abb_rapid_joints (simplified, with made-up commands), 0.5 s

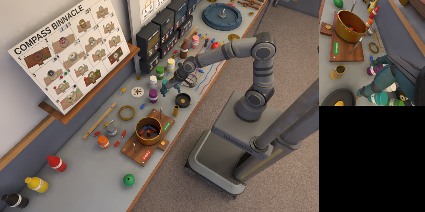R joints 9 13 27 117 15 25 -38, 450 159 130, -9 -9 -99, 74 66 -13, 70, tips 12 -2 104, 20 80 106, 5 81 105. Torso joints 528. Base. Camera 141 766 1069, 28 -45 -85, -83 -55 1
MoveAbsJ [8.8,13.4,26.6,116.6,15.0,25.2,-38.4], v10, fine, tool0;
g_MoveTo 69.9;
Set_thumb [12.4,-2.3,104.3];
Set_index [20.1,80.1,105.7];
Set_middle [5.1,80.5,105.3];
Set_torso [527.7];
Set_base [0.0,0.0,0.0];

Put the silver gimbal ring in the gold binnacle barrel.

MoveAbsJ [8.8,13.3,26.7,116.7,15.1,25.1,-38.4], v50, fine, tool0;
g_MoveTo 70.1;
Set_thumb [12.6,-2.7,104.1];
Set_index [20.1,80.3,105.6];
Set_middle [5.0,80.7,105.3];
Set_base [-24.1,-10.0,0.0];
